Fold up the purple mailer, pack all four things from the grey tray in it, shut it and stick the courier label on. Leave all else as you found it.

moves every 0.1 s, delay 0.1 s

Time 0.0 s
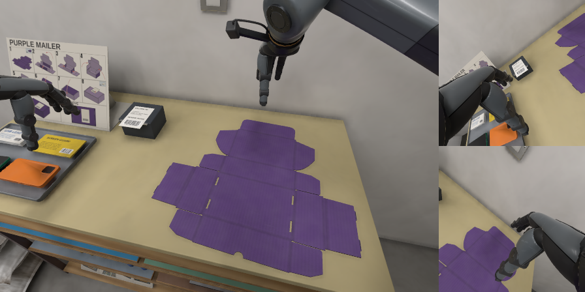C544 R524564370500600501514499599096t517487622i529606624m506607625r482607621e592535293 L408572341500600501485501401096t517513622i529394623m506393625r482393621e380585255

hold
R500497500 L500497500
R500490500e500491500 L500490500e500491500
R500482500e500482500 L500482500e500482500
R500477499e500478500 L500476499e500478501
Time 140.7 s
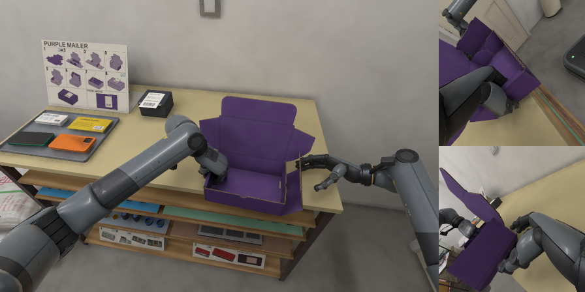C544 R568629352410534472473509596079t517503624i528596624m506601624r483601621e597605256 L491642359492598517403488522004t517467623i524447624m506446624r487447621e416600293

R511499491516492495500t500508499i500500501m500487500r501489500
R505498494517493496500t500501500i500504500m500487500r501489500
R503499495517494496500t500502500m500494500r501489500
R501499495517494496500t500502500m500495500r500496500
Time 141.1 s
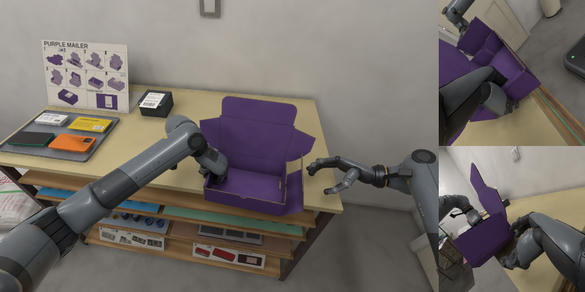C544 R573630348417548472462487592061t517511623i528593625m506584624r484587621e599604256 L491642359492598517403488522004t517467623i524447624m506446624r487447621e416600293

R501498494518494496500i500498500m500500501r500498500
R502497495518493496500t501513499i499491501m500496500r500499500
R502498495517493496500t500501500i500495500m500498500r500497500
R502499495517494497500i499492500
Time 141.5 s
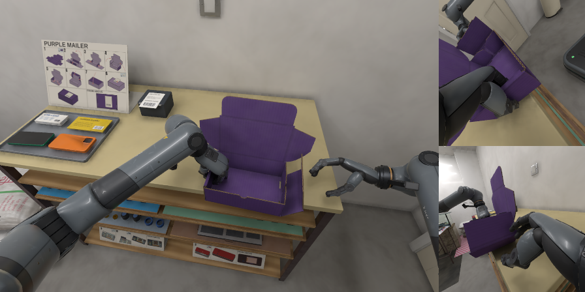C544 R574629346422559479452466581050t517518623i527589625m506581625r484583621e598605254 L491642359492598517403488522004t517467623i524447624m506446624r487447621e416600293

R502499494517494497500t500499500i500500499m500499500
R502498494517494496500t501513498i500494500m500495499
R502498494517494496500t500498500i500497500m500499500
R502499494517494496500t499496500i500499500
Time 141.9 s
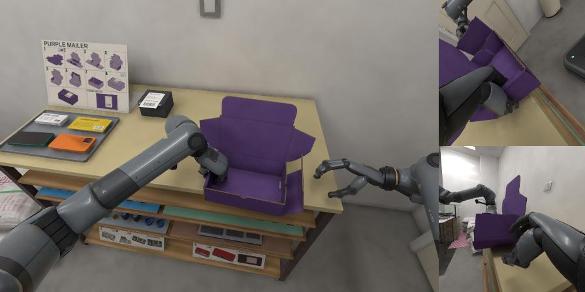C544 R575629343427568490443449564042t518522623i527584625m506578624r484581621e598606252 L491642359492598517403488522004t517467623i524447624m506446624r487447621e416600293

R502499494518493496500t499491501i500497500m500503501
R502499494518493496500e502501496 Lm500504499r501507496
R502499494517494497500m500501500e502501495
R502499494517494497500
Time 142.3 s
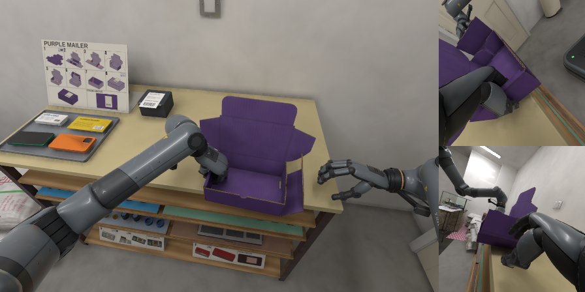C544 R577628340432573504434437539050t517514624i527580625m506580625r484581621e598607249 L491642359492598517403488522004t517467623i524447624m506446625r487447621e416600293

R502499494517494496500
R501500495517494496500
R497500496516494496500
R483501501512496497500
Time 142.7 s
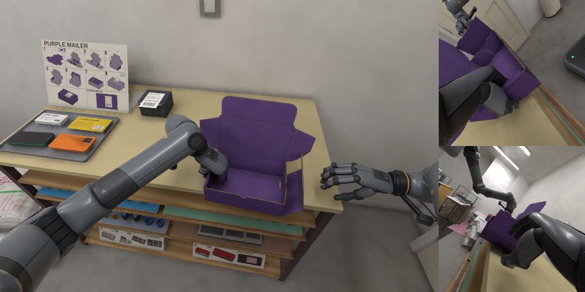C544 R577628339435574516428433518050t517514624i527580625m506580625r484581621e598608248 L491642359492598517403488522004t517467623i524447624m506446625r487447621e416600293

R469503506508498498500
R462503509505499499500
R461501510503500499500
R461499509503500499500
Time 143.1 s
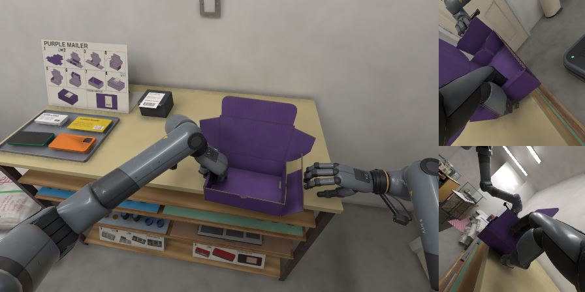C544 R564628341437574523426434508050t517514624i527580625m506580625r484581621e593611247 L491642359492598517403488522004t517467623i524447624m506446625r487447621e416600293

R462499509504500498500t500498500i500502500m500501500r500501500
R465499508504501495500 Lr500506497
R469498507503502492500i500502500m500501500
R479499505503502489500
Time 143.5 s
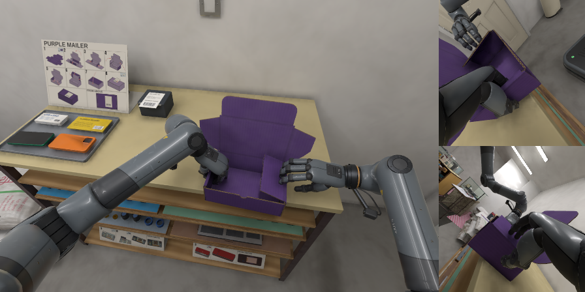C544 R547627345443577528421439505053t517512624i527581625m506581625r484582621e587615247 L491642359492598517403488522004t517467623i524447624m506446625r487447621e416600293

R488502503502503487500i500501500
R493504502502503487500
R494504501502503487500t500501500r500499500
R494506501501504487500i500499500
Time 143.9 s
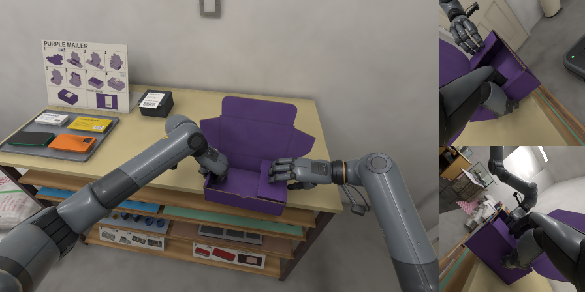C544 R543629346460586533411456507053t517512624i527582625m506581625r484582621e589614245 L491642359492598517403488522004t517467623i524447624m506446625r487447621e416600293

R495508500502504487500
R496508500503504487500i500498500
R497508500503504487500
R497508500502503489500
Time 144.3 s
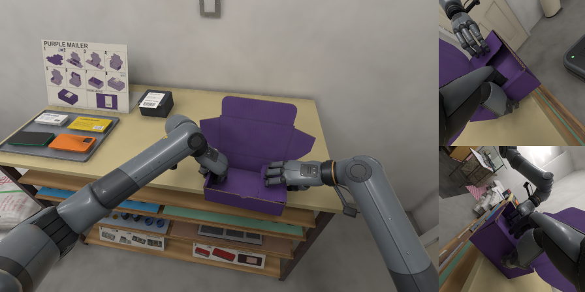C544 R542631346477590538405471511052t517513624i527582625m506581625r484581621e590614244 L491642359492598517403488522004t517467623i524447624m506446625r487447621e416600293

R498507500501502492500
R499504500501501496500
hold
Ri500499500
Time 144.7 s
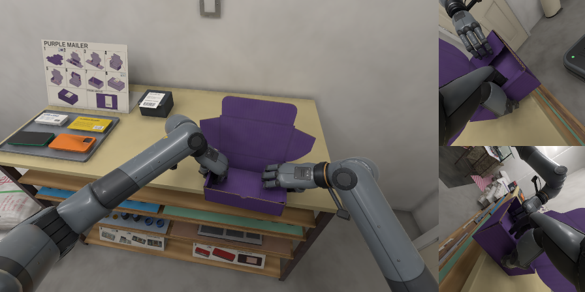C544 R542633346487590541403480513052t517513624i527581625m506581625r484581621e590614242 L491642359492598517403488522004t517467623i524447624m506446625r487447621e416600293

hold
R501502501499500499500t500503500m500497500r500497500
R501504502497501498500t500504500i500498500m500499500r500494500
R502505502494503496500t500507500i500496500m500498500
R502506503492503495500t500506500i500495500m500498500r500496500
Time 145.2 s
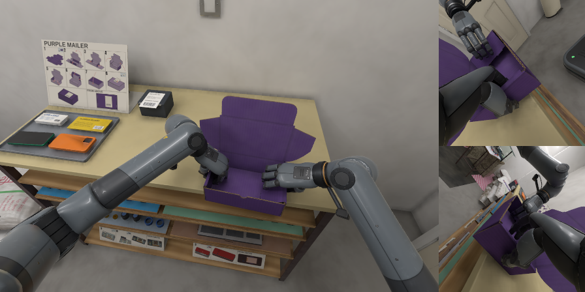C544 R542634346490592538403483515048t517515624i527581624m506580625r485577621e590614243 L491642359492598517403488522004t517467623i524447624m506446625r487447621e416600293

R502507504491503494500t500505500i500495500r500497500
R502507504491503493500t501504500i500495500m500497500r500497500
R502507503491503493500t500504499i500494500m500497500r500497500
R501506502492502493500t500504499m500497500r500497500 Li498519490m500505497r500505498
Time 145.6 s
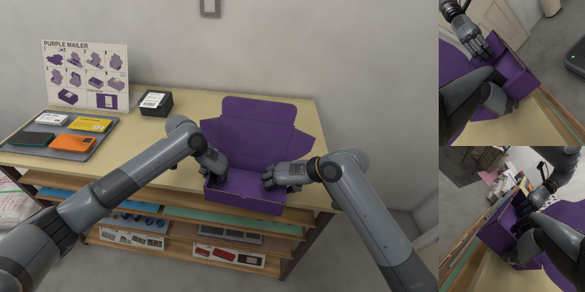C544 R543636346500597526402494521039t517521624i526577625m506577625r485573621e591612249 L492642359492598517403488522004t517467623i524447624m506446625r487447621e416600293

R501506502493501493500t500504499i500495499m500497499r500497500
R501506501494500492500i500496500m500497500r500497500
R500506501494500492500t500503500i500496500
R501505501495500493500m500498500r500498500
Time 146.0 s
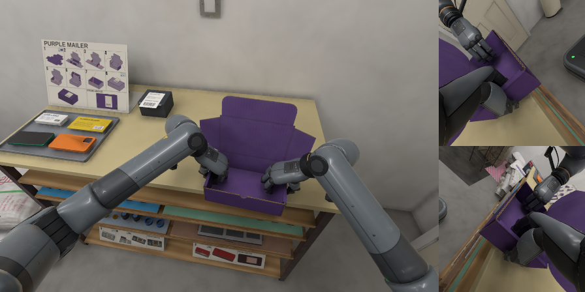C544 R544639346513598515403509522031t517526623i526572624m506573624r485569621e591609256 L491642359492598517403488522004t517467623i524447624m506446624r487447621e416600293

R502505501496500493500t500503500i500496500m500498500r500498500
R503504501496500493500t500503500m500497500r500498500
R504504500496501494500i500496500r500498499
R505505499
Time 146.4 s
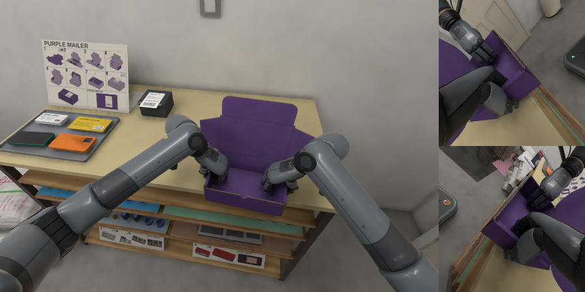C544 R544639346521597510404519522028t517528623i526572625m506572625r486568621e591608259 L492642359492598517403488522004t517466623i524447624m506446624r487447621e417600293

R506505499
R508504499499500499500r500499500
R509504499
R508504499r500499500
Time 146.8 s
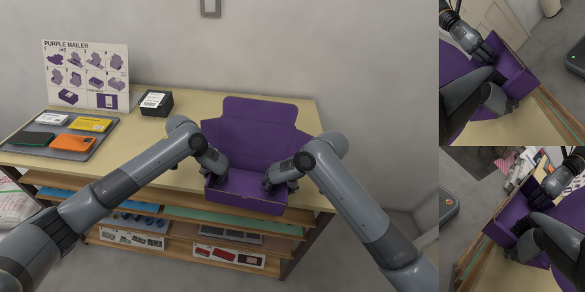C544 R545639346522597509405520522027t517528623i526572625m506572625r486568621e591607260 L492642359492598517403488522004t517466623i524446624m506446624r487447621e417600293

R508504499500500499500
R508504498503500499500
R507504498507501500500m500497499 Lt505470486m500506498r500507497
R506503498509501500500
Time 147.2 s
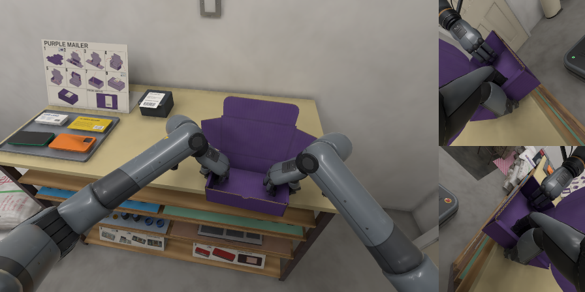C544 R546639346522597513404519522028t517529623i526574625m506573625r485569621e592608258 L492642358492598517403489522004t517466623i524446624m506445625r487446621e417600293

hold
R505503500502501499500
hold
hold
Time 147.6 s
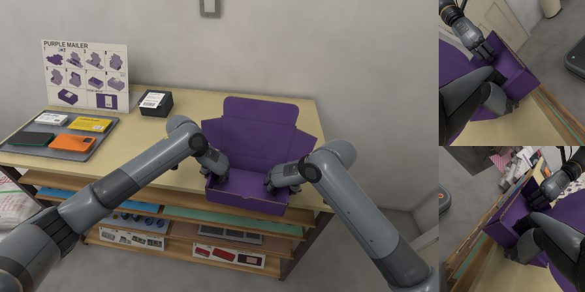C544 R546639345521596520404516525028t517529623i526574625m506573625r485569621e593609254 L492642358492598517403489522004t517466623i524446624m506445625r487446621e417600293

R500501501500500500500 L500501501500500500500
hold
L500501501
hold
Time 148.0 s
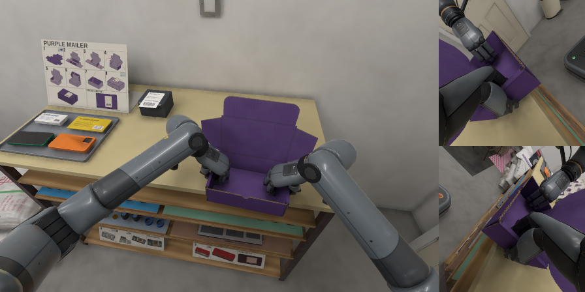C544 R546639345521596520404516524026t517529623i526572625m506571624r486568621e592609254 L493642358493598517403489523004t517466623i524446624m506446625r487447621e417600292

hold
R503501499502500500500
R504501498505501500500
R504501498507501500500
R503501498508500501500
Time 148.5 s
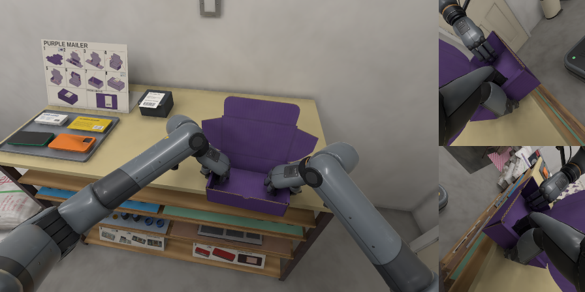C544 R546639345521595524404514526026t517529623i526572625m506571624r486568621e593610252 L493642358493598517403489523004t517466623i524446624m506446625r487447621e417600292

R503501499504500504500
R503500500499500506500
R503500501498500505500
hold
